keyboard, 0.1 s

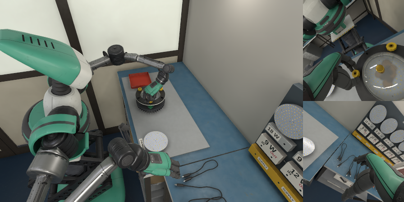R 14 588 287, 0 100 0, 96 0 27, 96, tips 15 -12 123, 21 106 124, 4 106 125, -13 107 122, -28 104 102. L -16 699 790, 0 100 1, 91 0 43, 23, tips 15 -28 124, 24 -66 125, 7 -66 125, -10 -40 66, -21 -39 59. Base. Camera 1605, -1 67 74, 100 1 0

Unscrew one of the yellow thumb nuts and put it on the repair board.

L> q8 x4 thumb 0 2 0 index 0 1 0 middle 0 1 0
